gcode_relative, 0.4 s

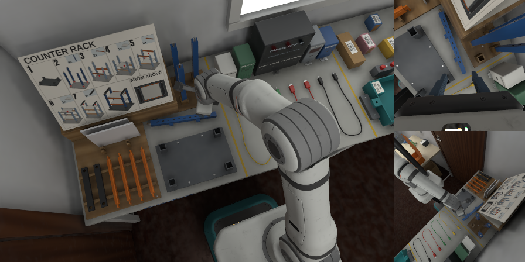R 578 86 976, 16 2 -99, 88 -46 13, 59. Camera 206 235 1894, 30 -10 -95, -35 -94 -1

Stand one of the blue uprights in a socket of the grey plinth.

G91 G1 X12.7 Y12.1 Z-54.6 A-11.1 B8.1 C6.0 S58.6
